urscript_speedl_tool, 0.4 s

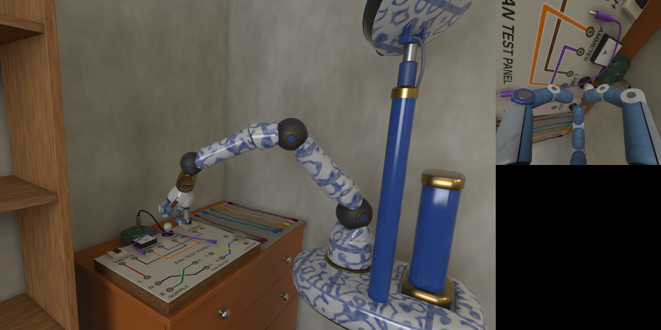R -250 388 1003, -31 88 36, -68 -47 56, 17, tips 0 -17 132, 15 8 133, -14 8 133. Base. Camera 1439, 1 18 98, 100 -4 0

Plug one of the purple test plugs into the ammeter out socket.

speedl(in_tool([-0.064, -0.035, 0.006, 0.62, 0.01, -0.29]), a=5)
rq_move(224)
set_thumb([0.000, 0.000, 0.000])
set_index([0.000, 0.000, 0.000])
set_middle([0.000, 0.000, 0.000])
set_base([0.000, 0.000, 0.000])
